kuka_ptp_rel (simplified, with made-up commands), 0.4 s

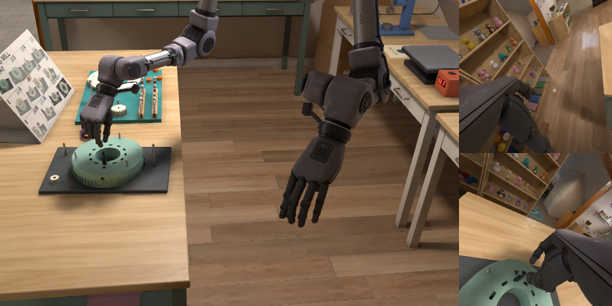R joints 6 8 89 21 -55 -18, 528 -293 149, 8 3 -100, 97 25 8, 6, tips 15 31 124, 22 62 125, 5 44 74, -11 40 66, -27 37 59. L joints 24 25 91 25 -78 0, 592 424 327, 0 0 -100, -100 0 0, 96, tips 15 12 123, 26 -105 124, 5 -106 125, -16 -106 122, -40 -102 103. Torso joints 787. Base. Camera 1310 769 947, -67 -50 -55, -61 79 3

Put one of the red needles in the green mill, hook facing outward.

R: PTP_REL {A1 -0.21, A2 -0.17, A3 0.15, A4 -0.13, A5 0.01, A6 0.03}
R: GRIP(6.3)
L: PTP_REL {A1 -0.15, A2 0.19, A3 0.12, A4 0.13, A5 -0.02, A6 0.03}
SET_base({forward -2.9, left 3.4, turn_left -0.10})
